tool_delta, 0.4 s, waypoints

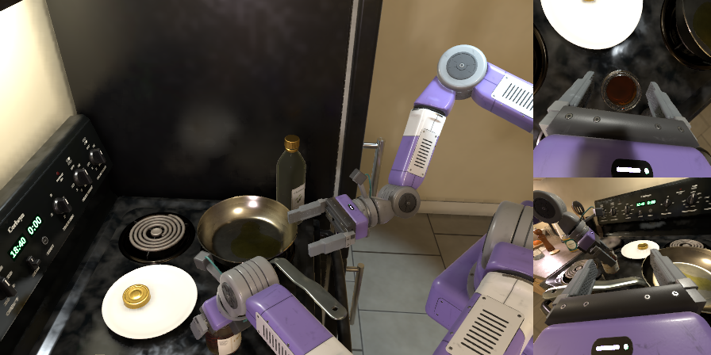R 71 618 683, -93 8 -35, -35 0 94, 94. L -93 715 549, -29 87 41, 81 0 58, 92. Camera 786, 0 58 82, 100 1 0

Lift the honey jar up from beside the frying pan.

R500500500 L500500500500500500460
